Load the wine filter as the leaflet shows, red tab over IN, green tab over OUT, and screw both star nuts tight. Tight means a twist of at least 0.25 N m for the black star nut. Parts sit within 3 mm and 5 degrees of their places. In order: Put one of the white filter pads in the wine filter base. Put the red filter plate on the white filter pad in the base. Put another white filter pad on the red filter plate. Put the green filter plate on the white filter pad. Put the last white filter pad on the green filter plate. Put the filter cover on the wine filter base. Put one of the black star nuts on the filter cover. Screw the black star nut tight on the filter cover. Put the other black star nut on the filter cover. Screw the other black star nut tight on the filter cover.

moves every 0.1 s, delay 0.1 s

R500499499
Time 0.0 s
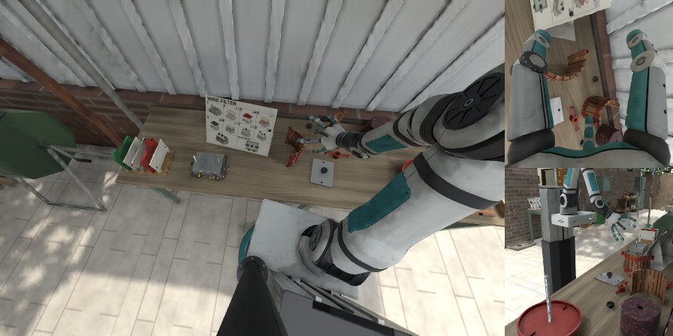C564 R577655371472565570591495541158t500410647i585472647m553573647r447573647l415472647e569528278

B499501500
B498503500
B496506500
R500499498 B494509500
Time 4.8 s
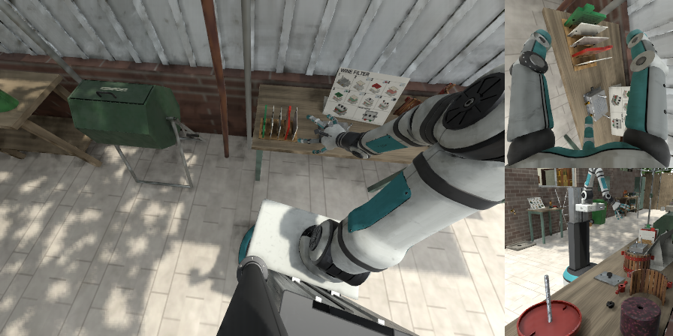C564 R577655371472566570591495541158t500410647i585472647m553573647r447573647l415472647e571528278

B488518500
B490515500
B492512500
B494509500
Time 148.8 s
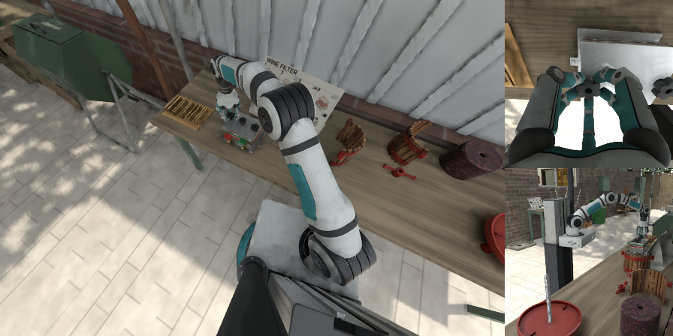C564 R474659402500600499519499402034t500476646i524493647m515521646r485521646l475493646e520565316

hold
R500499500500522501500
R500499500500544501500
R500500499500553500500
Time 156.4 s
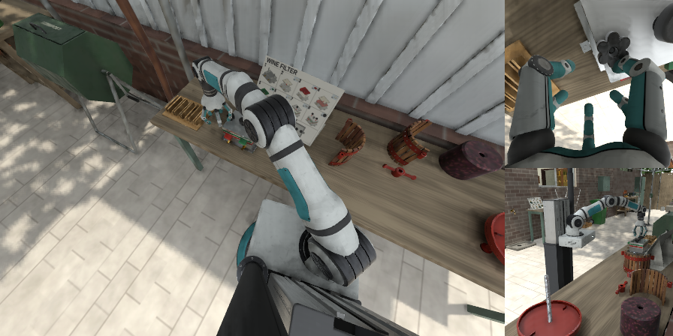C564 R457660400501600499472499404078t500453647i551495646m527538647r472538647l456486647e511575317

R518500515501497500500i494490501
R523501506500497500500i500491502
R524501496500497501500i505492502
R520500487i509495503
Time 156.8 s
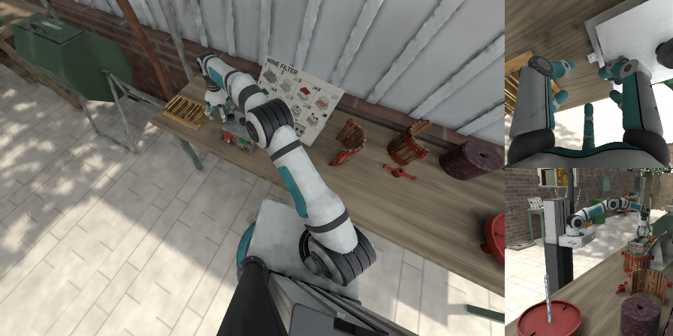C564 R463659406500600499476500403078t500453647i534486644m527538647r472538647l456486647e515575319

R513500479500498500500i512496503
R508500477i511499502
R506500480500499500500i508503501
R508500489i504506500
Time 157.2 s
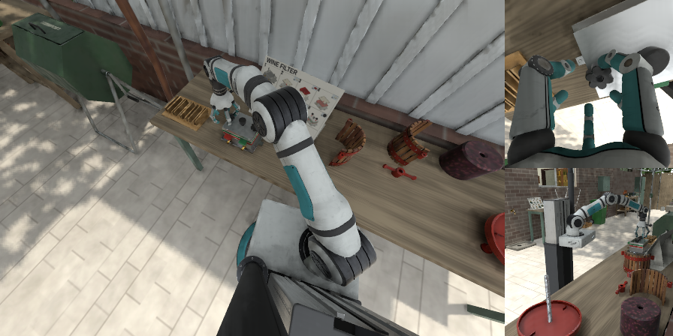C564 R468660400500600500479500402078t500453647i544476647m527538647r472538647l456486647e517567315

R510500500i501506500
R512500508t500503500i500506500m498497500r502498500l503501500
R511500508t500507500i495505500m496494500r504495500l506502500
R508499507t500510500i491504500m494492500r506492500l509503500
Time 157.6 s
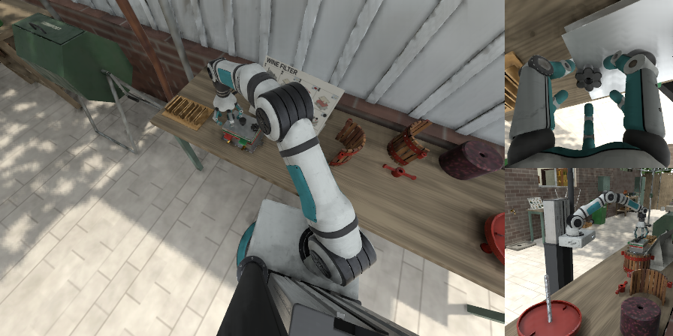C564 R472660399500600500479500402077t500454647i548483647m527538647r472538647l456486647e519564315

R506499504t500511500i489504500m494491500r507491500l510503500
R505500502t500506500i488504500m497495500r503496500l506502500
Rt500505500i493502500m497495500r503496500l505502500
Ri494502500r502497500l504501500
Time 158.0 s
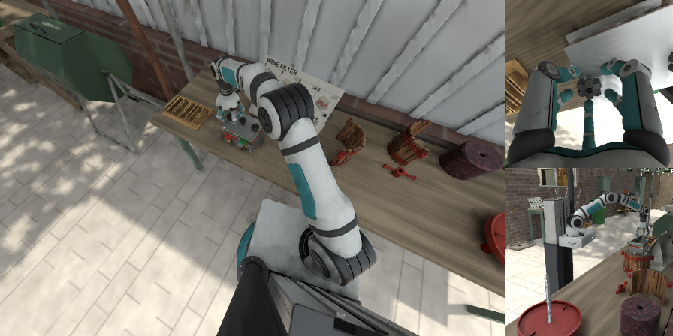C564 R474661402500600500479500402055t500465647i538488647m521529647r479529647l466489647e520565316

Rt500503499i497501499m498497499r502497499l503501499
Rt500507498i491503497m494492497r505493497l508503497
Rt500501500i498501500m499500500r501499500l501500500
Rt500498501
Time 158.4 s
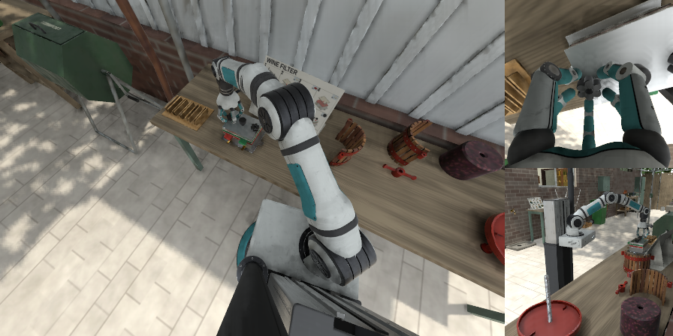C564 R474661402500600500479500402046t500469646i531490646m518525646r481526646l470490646e520565316

R500498498i502499501m502503501
Rt500498500
R501498498
hold
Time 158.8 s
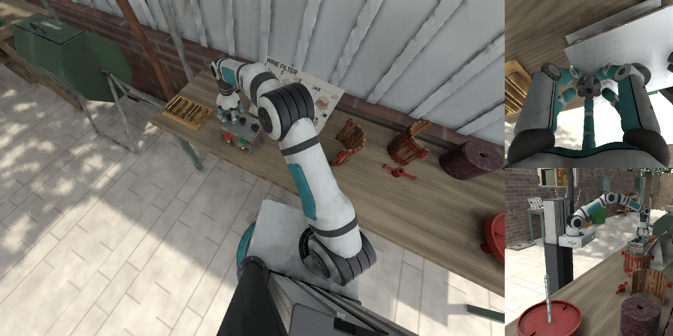C564 R474660402500600500479500402048t500468647i530490647m519526647r482526646l470490646e520565316

hold
R501499499500503500500t500501500i499500500m499499500r500499500
R501499499500506500500t500504500i496502500m497496500r502496500l504501500
Rt500505500i495502500r503496500l504502500
Rt500505500i495502500m497496500r503496500l504502500
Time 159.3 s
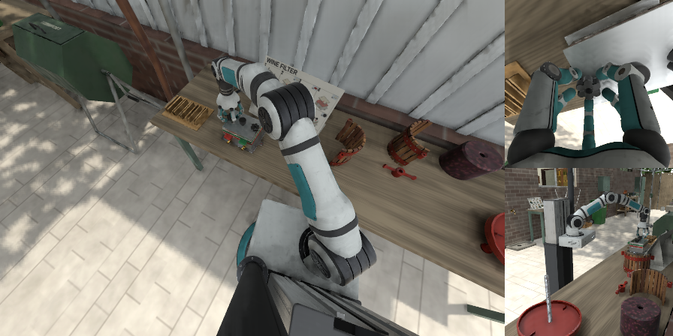C564 R474661402500600500475500403046t500469646i529490647m518525647r482525647l470490646e520565316

Rt500505500i495501500m497495500r503496500l504502500
Rt500505500i495501500m500499500r500501500l504501500
Rt500505500i500500499r500501499l500499500
Rt500503499i494502497m496494497r504495497l505502498
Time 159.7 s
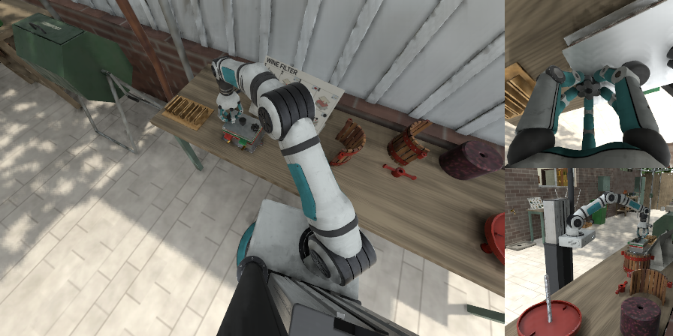C564 R474660402500600500474500404038t500475647i525492647m516522648r483523647l474492647e520565316

Rt500507496i487505493m490487493r510486493l513504494
R500499498t500512492i480507489m486481488r514481489l520507489
Rt500514493i479507489m486481488r514481489l520508489
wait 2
Rt500513493i481508489
R500498499500504500500
R500498499500522500500
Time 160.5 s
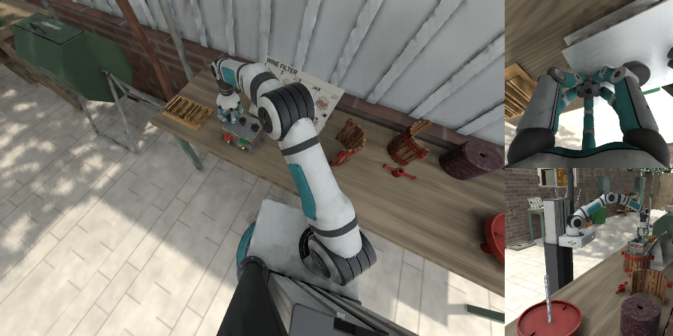C564 R474661401500600500474500404034t500477646i523491646m515521646r484521646l476491646e520565316

R501498499500541500500
R501498499500550500500
R501498499500552500500
R501498499500553500500i481510489m485483488
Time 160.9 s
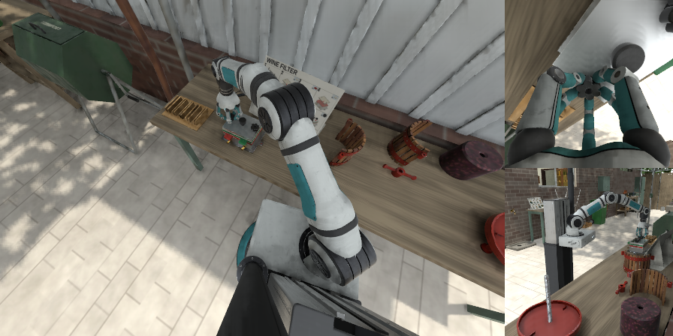C564 R474661402500600499424499435034t500477646i523491646m516520647r485521646l476492646e520565316

R501498498500553499500
R501498498500553499500m483484488r510481489
R500498498500553500500
R500498497500545500500i482514489m480485488r507478489l517504491
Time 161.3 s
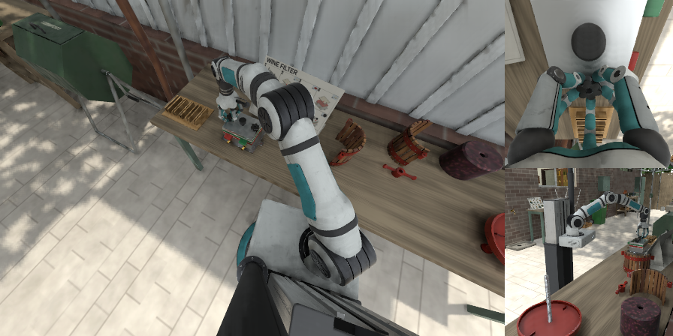C564 R474661402500600500400500496035t500477646i523489646m519519647r488523646l477494645e520565316

R501498498500498500500i482516489m477486488l515502492
Ri483518489m474488488r508483491l515496493
hold
R500499500i484515489r514487490l516499492
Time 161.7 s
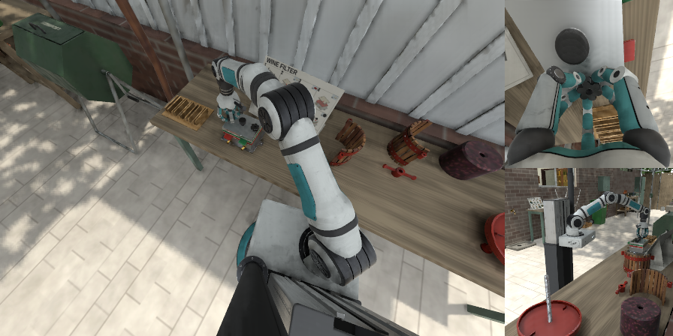C564 R475661402500600499401500512034t500477646i522490646m518520647r483517645l478495645e520565316

hold
Ri484516489r515487490l517498492
R499499500500512500500
R499499500500526500500m477486487r516488491l517497493
R499499500501525500500
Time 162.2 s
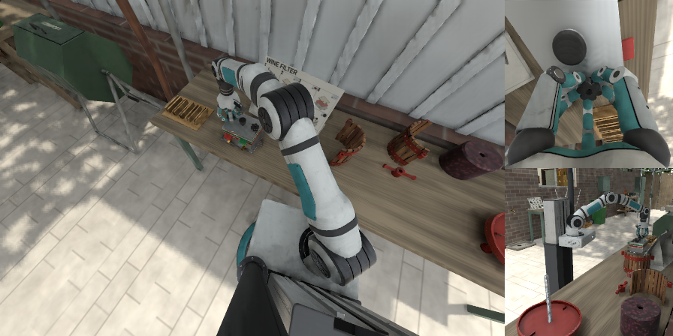C564 R475661402500600499403500523034t500476646i522489646m520519647r485519645l478496645e520566316

R499499499501514500500t501513493i485521488m472488486r512485490l516492493
Rt501513493m470489486l516489493
Rt501513493r509483491l517486493
Rt501512494i484518489m475487487r508484492l516491493
R498498500t500506498i493506497m491493496r504493497l507498498
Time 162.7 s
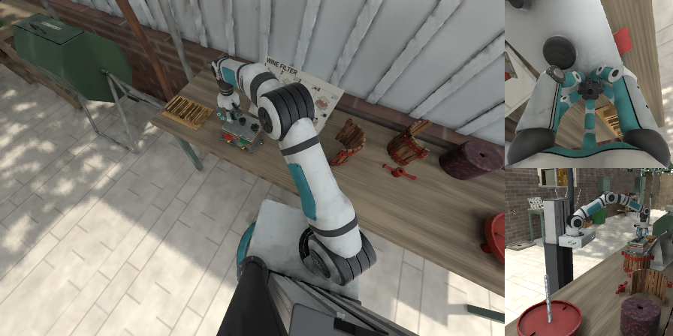C564 R475661402500600500407500538035t500476646i522487646m522518647r488521645l478498645e520565316

R498496500t500501500i500501500m501500500r501500500l500501500
R497495500t500500499i501501500m500501500r500501500l499500500
R498495499t500500499i501502500m499502500r499501500
R498494499t500501499m499502500r499501500l499499500
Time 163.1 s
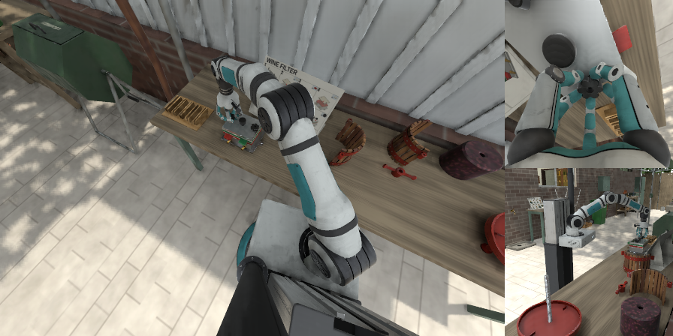C564 R474660402500600500408500539039t500472647i523483647m523519647r488521646l477499645e520566316

R499494499t500500499i501503499m501502500r498502500l498499500
R499493499t500497499i505502499m502505500r496505500l494496500
R500491499t500494499i508502499m501507500r494506501l491494501
R500487499t500493499i509503499m499507499r494505500l492493501
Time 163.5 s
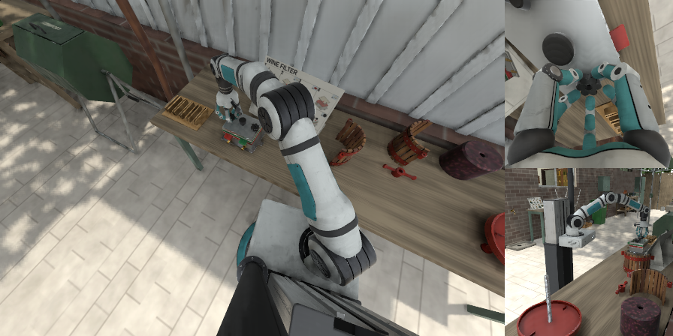C564 R474658402500600500408500540045t500470646i527485646m524522647r486524646l473496645e520565316

R501483499t500496500i506503500m498505499r495503500l495495501
R501479498i502502501m498503500l498497501
R501477498t500501501r498501501
R501482499i499501501
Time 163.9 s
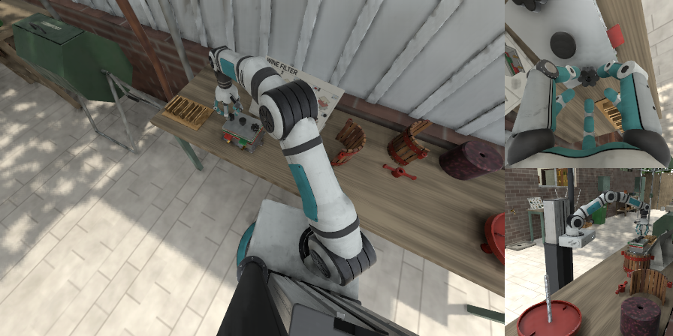C564 R474651402500600500408500540054t500465646i534488646m522528646r480528646l467490646e520563314

Rm499500500l500499500
Ri500501500
hold
hold
R504496492502500501500t500496500i504499500m502503500r498503500l496499500
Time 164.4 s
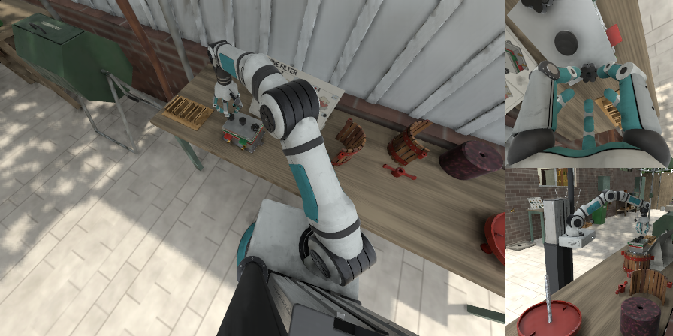C564 R474648402500600500408500540054t500465647i533489647m521529647r479529647l467489647e521562314

R509492483504500502500t500492500i507498500m504506500r496505500l493498500
R515486474507500503500t500490500i510497500m506508500r494508500l490497500
R519484467508500504500t500489500i511496500m506509500r493509500l489496500
R522483462509500505500t500492500m505507500r495507500l491497500
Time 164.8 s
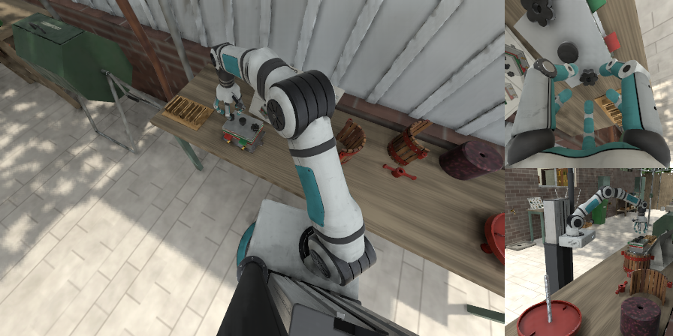C564 R477645396497600506408495540066t500458647i539488647m524533647r476533647l461488647e525551306

R524482460510500505500
R524481459510500505500
R524482459510500505500
R521485464508500505500
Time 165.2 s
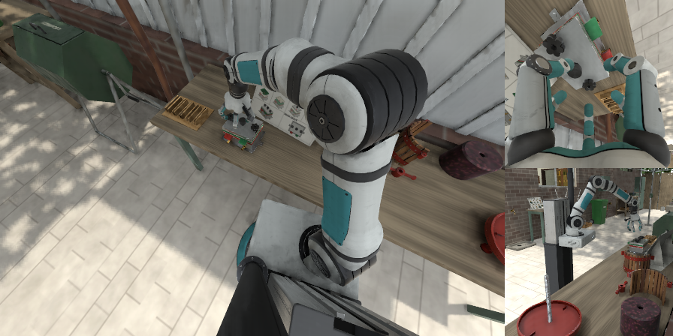C564 R486638381490597521409482538082t500451647i547485647m529540647r471540647l453485647e535533286

R516488473506500503500
R510493483504500502500
hold
R502499498
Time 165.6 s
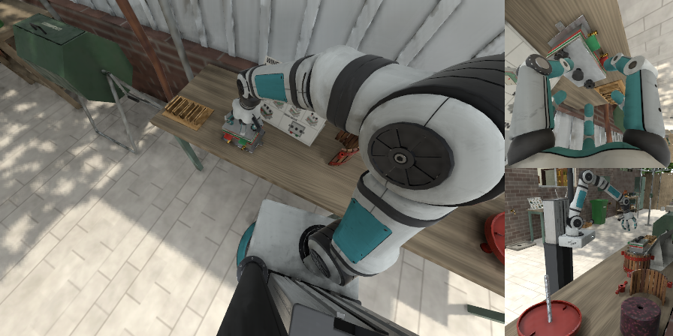C564 R493633370484594531410473535083t500450647i547485647m529540647r471540647l453485647e544525270

hold
hold
hold
hold
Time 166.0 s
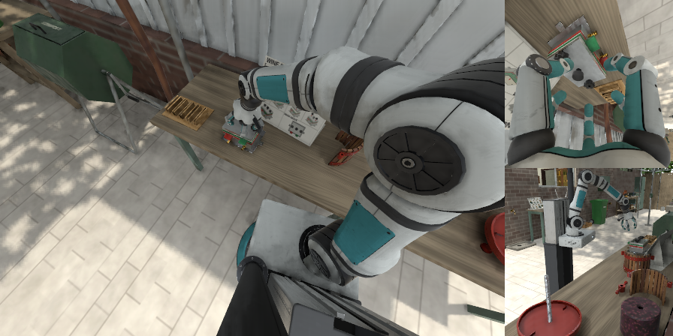C564 R493633369484594531410473536083t500450647i547485647m529540647r471540647l453485647e544525270

hold
hold
hold
hold
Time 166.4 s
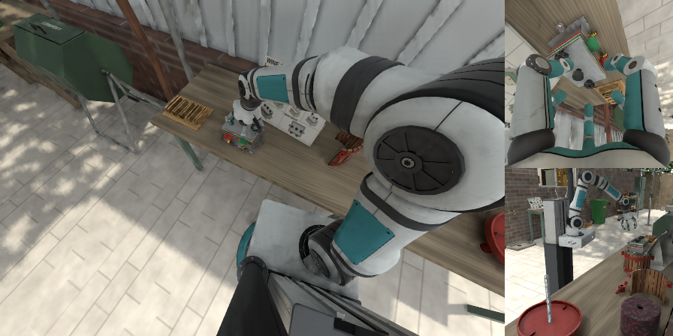C564 R493633370484594531410473536083t500450647i547485647m529540647r471540647l453485647e544525270

hold
hold
hold
hold
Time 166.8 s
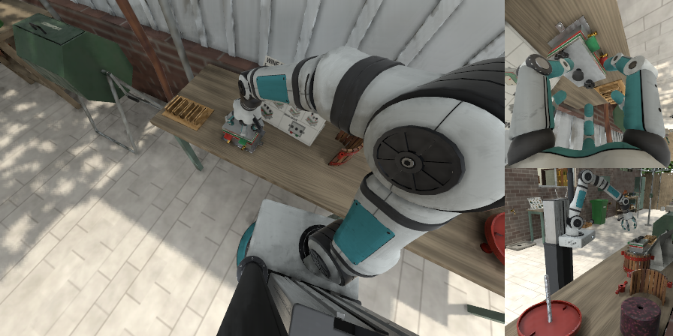C564 R493633370484594531410473536083t500450647i547485647m529540647r471540647l453485647e544525270

done
